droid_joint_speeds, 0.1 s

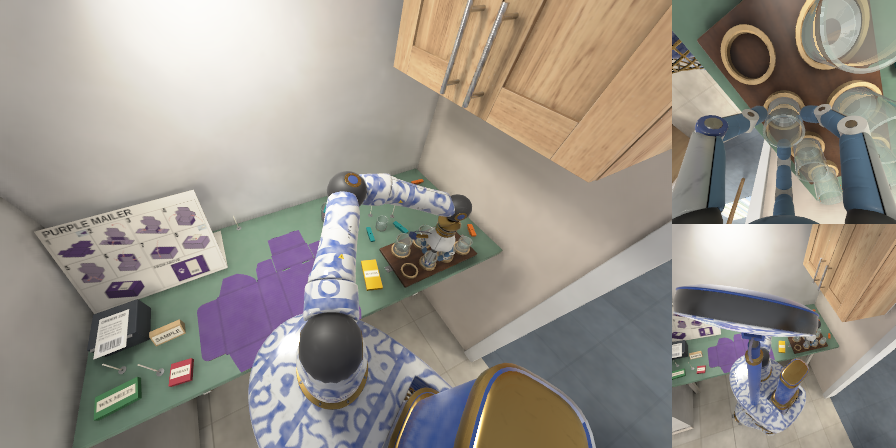R joints 54 80 -73 94 80 73 -56, -6 -496 839, 0 1 -100, 2 -100 -1, 45, tips 0 -30 147, 26 15 147, -27 15 146. Torso joints 571. Base. Head -54 50. Camera -15 88 1591, 38 -52 -77, -81 -59 0

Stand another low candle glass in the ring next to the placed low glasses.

[-0.03, -0.07, -0.05, 0.02, -0.07, 0.05, 0.03, 0.64, 0.000, -0.032, 0.000, 0.024, 0.017, 0.000, -0.029, 0.018, 0.000, 0.001, 0.000, 0.000, 0.00, 0.00, 0.00]
